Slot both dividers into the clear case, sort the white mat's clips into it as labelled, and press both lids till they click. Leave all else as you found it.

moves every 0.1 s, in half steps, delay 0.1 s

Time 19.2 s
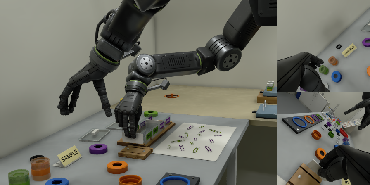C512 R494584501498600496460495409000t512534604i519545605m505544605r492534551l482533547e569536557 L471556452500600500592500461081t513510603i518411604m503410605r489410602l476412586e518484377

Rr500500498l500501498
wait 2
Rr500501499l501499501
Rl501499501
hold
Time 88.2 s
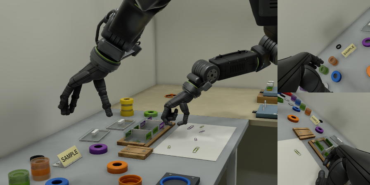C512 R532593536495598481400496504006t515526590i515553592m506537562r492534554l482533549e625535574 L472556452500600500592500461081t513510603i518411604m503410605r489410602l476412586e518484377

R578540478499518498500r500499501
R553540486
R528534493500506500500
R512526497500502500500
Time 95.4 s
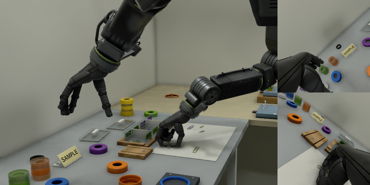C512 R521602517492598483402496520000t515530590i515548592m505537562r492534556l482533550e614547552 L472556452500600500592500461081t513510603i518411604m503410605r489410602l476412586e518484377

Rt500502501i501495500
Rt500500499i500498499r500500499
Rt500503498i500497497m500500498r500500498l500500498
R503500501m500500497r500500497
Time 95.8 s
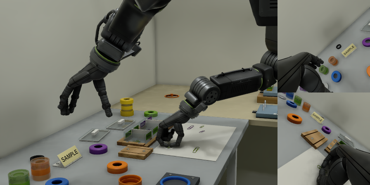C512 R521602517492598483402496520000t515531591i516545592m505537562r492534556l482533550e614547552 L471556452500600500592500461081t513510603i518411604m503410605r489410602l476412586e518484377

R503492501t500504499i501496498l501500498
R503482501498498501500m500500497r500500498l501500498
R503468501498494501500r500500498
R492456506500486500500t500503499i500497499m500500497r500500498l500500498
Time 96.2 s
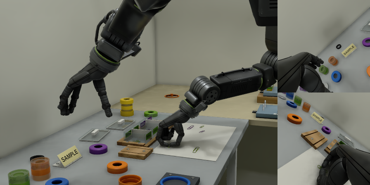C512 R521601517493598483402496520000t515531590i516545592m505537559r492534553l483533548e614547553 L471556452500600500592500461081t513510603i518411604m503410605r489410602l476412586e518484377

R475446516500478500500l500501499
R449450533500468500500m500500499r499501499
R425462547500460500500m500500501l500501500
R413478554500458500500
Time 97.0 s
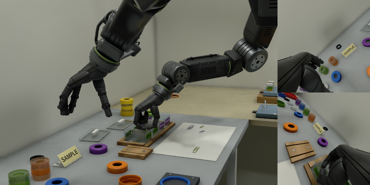C512 R503591527499598482401497486000t515531590i516545592m505537557r491534551l482534546e593539571 L471556452500600500592500461081t513510603i518411604m503410605r489410602l476412586e518484377

R480508514t501505498m500501498
R494516505t500504498i500496498
R501520502t500503498i500497498m500500501
R503516501
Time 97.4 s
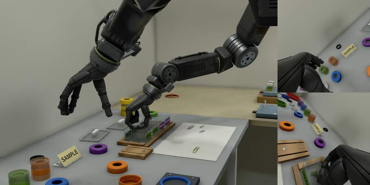C512 R498592530500598481402496480000t515531590i516545592m505537555r491535550l482534545e588536573 L471556452500600500592500461081t513510603i518411604m503410605r489410602l476412586e518484377

R503510501r500500501l500500501
Rt501503499
hold
hold
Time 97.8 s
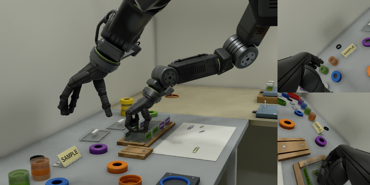C512 R497594530500598481402496480000t515531590i516546592m505537557r491535550l482534546e588536572 L471556452500600500592500461081t513510603i518411604m503410605r489410602l476412586e518484377

R503498501t500502499
R503494501t500501500i500499500
R508482498500502500500t500499500i500501500
R517472494500508500500t500498500i500502500
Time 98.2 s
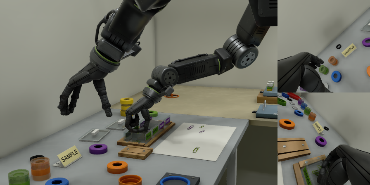C512 R498594530500598481402496480000t515531590i515546593m505537557r491535551l482534546e588536573 L471556452500600500592500461081t513510603i518411604m503410605r489410602l476412586e518484377

R545474479500520500500t500497500i500502500
R576484464500532500500t500495500i499506500m500500502r500500501l500500501e578530472
R604496449500544500500t500497500m500499503r500500502e607540450
R618504442501550502500m500500504l500500501
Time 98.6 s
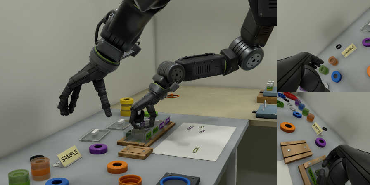C512 R505590526498598481400496492003t515527590i515550592m505537558r491535551l481534546e599541569 L471556452500600500592500461081t513510603i518411604m503410605r489410602l476412586e518484377

R624512439501554502500i500501499m500499503r500500502l500500501
R625520441500554500500m500500502l500500501
R619528444500552500500m500500502r500500502l501500501
R610534448500548500500l501500501e609502398
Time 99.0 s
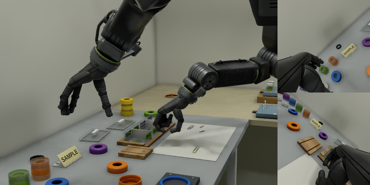C512 R523592518493598482402496518005t515526590i515552592m505536561r491535553l481534548e616545558 L472556452500600500592500461081t513510603i518411604m503410605r489410602l476412586e518484377

R587538459502536499500
R560540472502524499500r500499501l500500501
R533534485
R514526493
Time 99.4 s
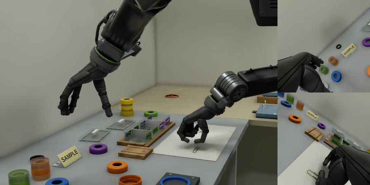C512 R539599510489598485409496541005t515526590i515552591m505536562r492535555l482534549e632545542 L472556452500600500592500461081t513510603i518411604m503410605r489410602l476412586e518484377

R506518499l500499501
R503514501
R503508501
Rl501500500
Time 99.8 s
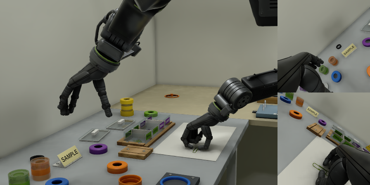C512 R540602510489598485409496542005t515526590i515552591m505536562r492534555l482533550e632545541 L471556452500600500592500461081t513510603i518411604m503410605r489410602l476412586e518484377

hold
hold
Rt500501501i500497500
Rt500503501i501495500
hold
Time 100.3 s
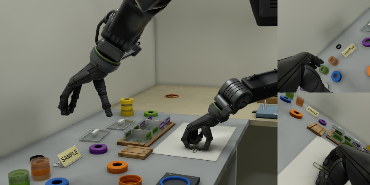C512 R540602509489598485409496542003t515527590i515551592m505536562r492534555l482533550e632545541 L472556452500600500592500461081t513510603i518411604m503410605r489410602l476412586e518484377

Rt500503501i501495500
Rt500498501i500499500
Rt500501499i500497498m500500499
Rt500503498i500496497m500500497r500500497l500500498
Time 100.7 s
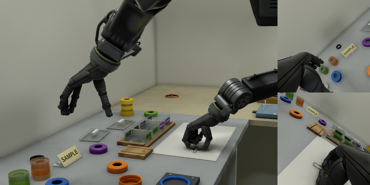C512 R540602509489598485409496542000t515529590i516547592m505536562r492534555l482533550e632545541 L471556452500600500592500461081t513510603i518411604m503410605r489410602l476412586e518484377

R503496501t500503499
R503488501i501496498m500500497
R503474501500496500500t500504499m500500497r500500498l501500498
R500462504500492500500t500503499i500498499r500500498
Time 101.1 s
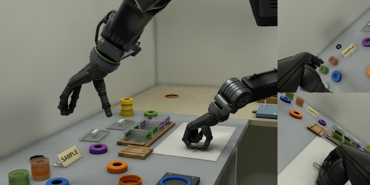C512 R540600509489598485409496542000t515528590i516547591m505536559r492534552l482533547e632545541 L471556452500600500592500461081t513510603i518411604m503410605r489410602l476412586e518484377

R484450518500482500500i500498500m500500498l500500498
R465446534498474501500m500501499r500501499l500501499
R442454556498466501500t500502499e438496598
R426470573498460501500e419488614
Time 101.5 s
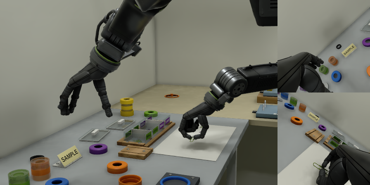C512 R535592514491598484405496530000t515529590i515547592m505537557r492535551l482534546e628545551 L472556452500600500592500461081t513510603i518411604m503410605r489410602l476412586e518484377

R413484583500458500500e406478620
R409494589500456500500
R409496589500456500500t500503499i501496498
R411498588500458500500t500504499
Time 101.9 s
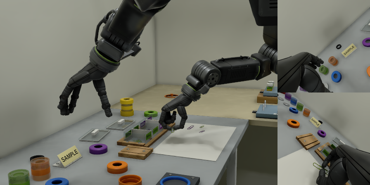C512 R520591528496598482400497505001t515529590i515547592m505537557r492535551l482534546e612540570 L471556452500600500592500461081t513510603i518411604m503410605r489410602l476412586e518484377

R415498582498460501500m500500499r500500499l500500499
R423498576498466501500t501505498i501495497r500501498
R439496562499474503500m500500498
R455496546499482503500l500500499
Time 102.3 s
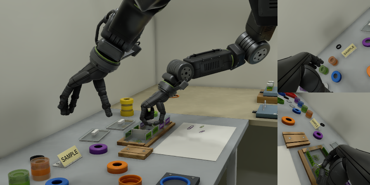C512 R508591539499598482401497485000t515529590i516547592m505537556r492535549l482534545e600534580 L471556452500600500592500461081t513510603i518411604m503410605r489410602l476412586e518484377

R474504525t500505498
R490512511500496500500
R499518503t500504498i500497498
R503520501t500503499m500500501r500499501l500500501
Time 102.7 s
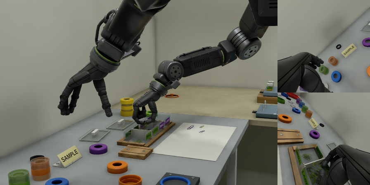C512 R503593544500598482402496479000t515529590i516547592m505537554r492536549l482534544e593530583 L472556452500600500592500461081t513510603i518411604m503410605r489410602l476412586e518484377

R502514499m500500502
hold
Rr500500501l501500501
hold
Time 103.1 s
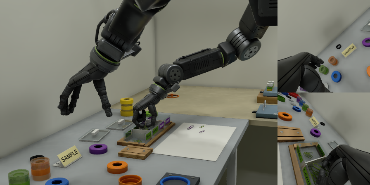C512 R503594544500598482402496479001t515529591i515547592m506537556r492535550l482534545e593531582 L471556452500600500592500461081t513510603i518411604m503410605r489410602l476412586e518484377

hold
R503498501t500502499i500499499
R503494501t500500499i500499500l499500500
R508482503500504500500t500499500i500501500
R517470508500510500500t500498500i500502500
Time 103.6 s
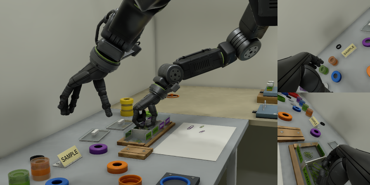C512 R503594544500598482402496479001t514529591i515547592m506537556r492535551l482534546e593531582 L471556452500600500592500461081t513510603i518411604m503410605r489410602l476412586e518484377

R544474523500524500500t500497501i500503500
R573482538500536500500t500498500i499505500m500500502r500500501l501500501
R603494553500550500500m500499504r500500502l501499502
R619498561500556500500m500500504r500500503l501499502
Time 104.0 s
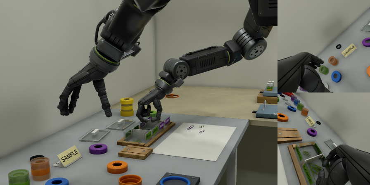C512 R509590547498598482401496490004t514526591i515550592m506537557r492535551l481534546e601531584 L471556452500600500592500461081t513510603i518411604m503410605r489410602l476412586e518484377

R626504565500560500500m500500504r500500502l501499502
R626508565501560502500m500500502r500500502l500499502
R617524560501560502500
R605538554500556500500m500500501l500500501
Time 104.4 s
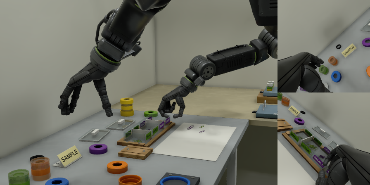C512 R528590557492598483403496523006t514526590i515553592m506537562r492535554l482533549e624530582 L472556452500600500592500461081t513510603i518411604m503410605r489410602l476412586e518484377

R579550540500542500500r500499501
R552552526502526499500
R526544512502514499500l500500501
R512532506
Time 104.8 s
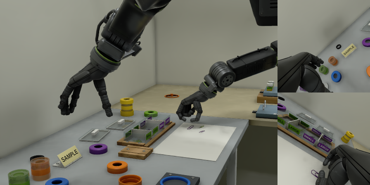C512 R543598565487598485413496548006t514526590i515553592m506537562r492534555l482533550e638530573 L472556452500600500592500461081t513510603i518411604m503410605r489410602l476412586e518484377

R505520502
R504512500
R502506499
hold
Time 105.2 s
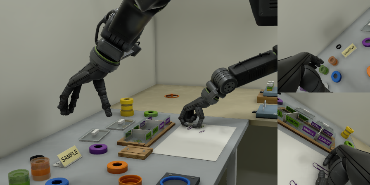C512 R544602565487598486414496550006t514526590i515553592m506537562r492534555l482532550e639531572 L471556452500600500592500461081t513510603i518411604m503410605r489410602l476412586e518484377

Rt500500501
hold
hold
Rt500504501i500495500
hold
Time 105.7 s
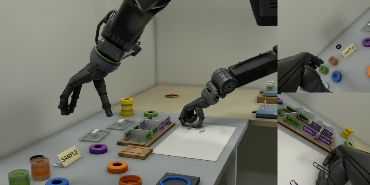C512 R544602565487598486414496550005t514527590i515553592m506537562r492534555l482532550e638531572 L472556452500600500592500461081t513510603i518411604m503410605r489410602l476412586e518484377

Ri501495500
Rt500502500i501495499
Rt500497500i500498499
Rt500500499i500497498m500500499l500500499
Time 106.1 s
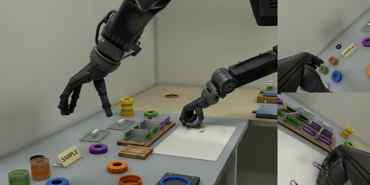C512 R544602565487598486414496550000t514530590i516548592m506537562r492534555l482532550e638531572 L472556452500600500592500461081t513510603i518411604m503410605r489410602l476412586e518484377

Rt501502498i501496497m500500497r500500498l501500498
Ri501497498
R504498500t501504499i501496498m500500497r500500497l501500498
R504492498m500500497l500500498
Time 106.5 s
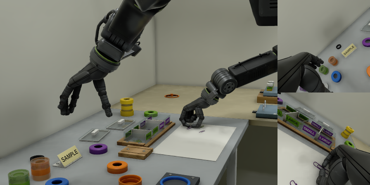C512 R544602565488598486414496550000t515529589i516547591m506537559r492534553l483532548e638531572 L471556452500600500592500461081t513510603i518411604m503410605r489410602l476412586e518484377

R502480499500496500500t500503500i500497499r500500498l500500498e500486520
R500466500500488500500t500502499i500498499m500500497r500500498e498474538
R486454502500474500500t500502499m500500499r500501498l500501499e482462564
R463446506500458500500e455450588
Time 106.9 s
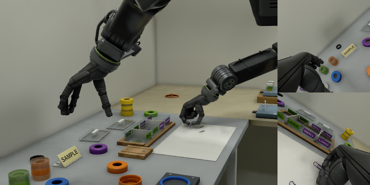C512 R543598565488598485411496545000t515529590i515547592m506537556r492534551l482533546e638528577 L471556452500600500592500461081t513510603i518411604m503410605r489410602l476412586e518484377

R434450511500442500500r499501500
R411464518498432501500
R399480521498428501500i500497499
R397490525498430501500t500503499
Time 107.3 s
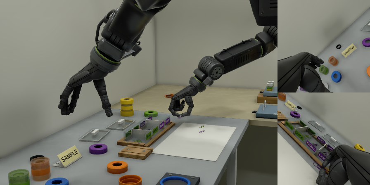C512 R533592566494598483401496516000t515529590i515547592m506537556r491535551l482533546e628522589 L471556452500600500592500461081t513510603i518411604m503410605r489410602l476412586e518484377

R406492525500442500500t500504498i501496498r500500499l500501499
R422494522501456502500i501495498m500500499r500501498
R447498514501472502500m500501498l500501498
R472506507
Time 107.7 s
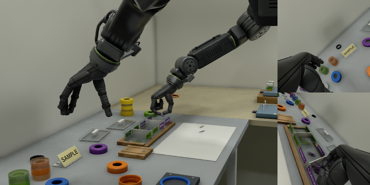C512 R518591570500598481401497483000t515529590i516547592m506537556r491535549l482534545e606515598 L471556452500600500592500461081t513510603i518411604m503410605r489410602l476412586e518484377

R490514502
R498518501t500503499i500497498
R502516499m500499501r500500501l501499501
R502510499m500499502
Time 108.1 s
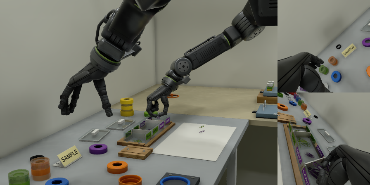C512 R515593571500598481402496479001t515529590i515547592m506538554r491536549l482535544e601515598 L472556452500600500592500461081t513510603i518411604m503410605r489410602l476412586e518484377

hold
Rr500499501l500500501
R502500499
hold
Rt500502500i500498499
R502498499t500501500i500499500
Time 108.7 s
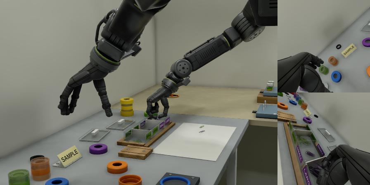C512 R515595570500598481402496479000t514529590i515547592m506537556r492535550l482534546e601516597 L471556452500600500592500461081t513510603i518411604m503410605r489410602l476412586e518484377

R502494499t500499500i500501500
R504482500500504500500t500498500i500502500
R513472498500510500500t500497500i500503500
R542474496500528500500t500497500i499505500m500500502r500500502l500500501
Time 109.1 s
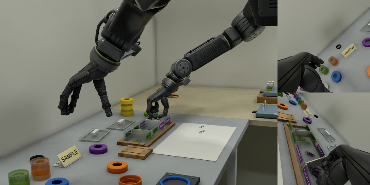C512 R515594570500598481402496480001t514528590i515548592m506537556r492534550l482534546e601516597 L471556452500600500592500461081t513510603i518411604m503410605r489410602l476412586e518484377

R573484490500544500500t500499500i499504499m500500504r500500503l500499502
R600494486500560500500m500500505r500499504l501499502
R611498487498568501500l501499502
R617506489501572502500r500500502
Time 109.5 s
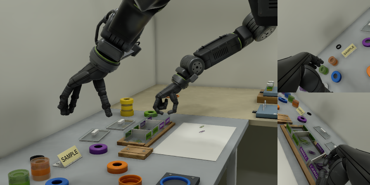C512 R524591569497598482400497501006t514526590i515552592m506536560r492534553l482533547e614516597 L471556452500600500592500461081t513510603i518411604m503410605r489410602l476412586e518484377

R615516490501574502500r500500501l500500502
R610528490501572502500
R600538492500568500500
R579544494502550499500
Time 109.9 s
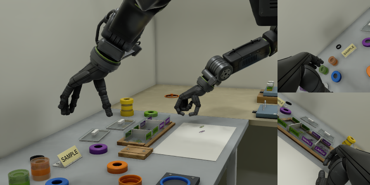C512 R543593567489598484409496541006t514526590i515553592m506537562r492534555l482533549e636521586 L472556452500600500592500461081t513510603i518411604m503410605r489410602l476412586e518484377

R556544496502532499500
R531538496502516499500
R514528498
R506520499
